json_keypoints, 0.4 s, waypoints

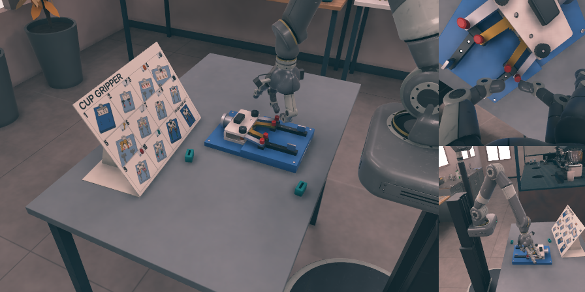R 435 -197 79, 0 -1 -100, 70 -72 0, 23, tips 0 -25 158, 30 122 158, 0 22 160, -30 123 158. Base. Camera 183 821 750, 33 -72 -61, -91 -42 0
{"arm": {"points": [435.2, -196.3, 198.7, 420.2, -181.4, 78.6, 450.4, -212.6, 78.8], "thumb": [0.0, -24.7, 157.7], "index": [30.3, 122.4, 158.2], "middle": [0.0, 22.0, 160.4], "ring": [-30.3, 123.0, 158.3]}, "base": [0.0, 0.0, 0.000]}

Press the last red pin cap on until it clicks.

{"arm": {"points": [430.6, -190.7, 187.4, 415.3, -175.6, 67.4, 445.5, -206.8, 67.5], "thumb": [0.0, -25.3, 157.8], "index": [30.3, 124.4, 157.4], "middle": [0.0, 21.6, 160.2], "ring": [-30.3, 124.3, 157.3]}}
